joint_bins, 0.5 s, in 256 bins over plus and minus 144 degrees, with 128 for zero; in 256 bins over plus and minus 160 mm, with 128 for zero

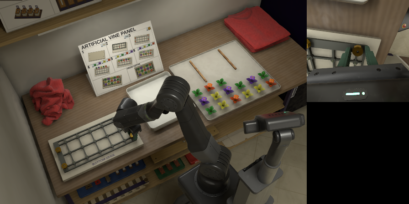R joints -36 32 98 0 50 119, 448 198 46, 0 0 -100, -99 -12 0, 35. Torso joints 411. Base. Camera -438 561 1520, 53 -30 -79, -55 -84 -5

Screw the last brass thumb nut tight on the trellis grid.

128 128 128 128 128 75 82 128 128 128 128
